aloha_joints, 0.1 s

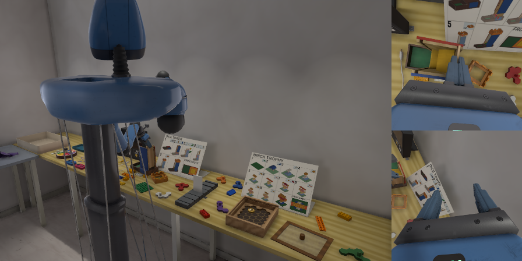R joints -41 74 61 -14 -83 133, 702 256 636, 74 32 -59, 67 -27 69, 70. L joints 29 34 75 20 -83 143, 675 458 229, 52 -9 -85, -18 -98 0, 4. Torso joints 747. Base. Camera -778 -876 881, 82 51 -26, 53 -85 -1
[0.502, 0.593, 1.306, 0.342, -1.452, 2.499, 0.04, -0.718, 1.299, 1.061, -0.249, -1.452, 2.330, 0.74, 0.747, 0.000, 0.000, 0.000]

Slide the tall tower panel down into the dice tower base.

[0.499, 0.589, 1.255, 0.342, -1.405, 2.483, 0.00, -0.717, 1.302, 1.052, -0.249, -1.448, 2.330, 0.74, 0.747, 0.000, 0.000, 0.000]
